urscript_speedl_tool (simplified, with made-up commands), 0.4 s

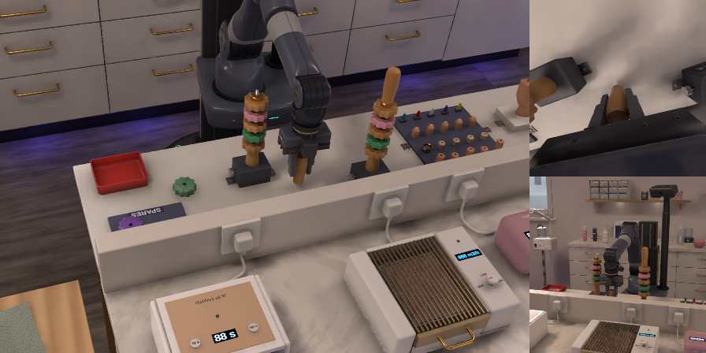R 156 1084 1207, -1 100 0, 96 1 28, 30. Camera 1138, 5 68 73, 100 -7 0

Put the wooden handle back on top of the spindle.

speedl(in_tool([0.001, -0.001, -0.101, 0.00, 0.00, 0.00]), a=5)
rq_move(255)
